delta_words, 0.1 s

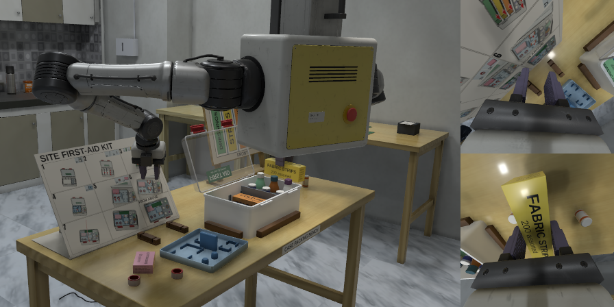R 230 469 1859, -4 100 -1, 66 4 75, 45. L -233 409 1428, 1 94 34, 100 0 -3, 30. Base. Camera 588, 1 23 97, 100 -3 0

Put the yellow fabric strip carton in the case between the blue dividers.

R right 4 up 36 near 44 tipnear 2 ccw 1 tipleft 2 close 7 L right 0 B500500500
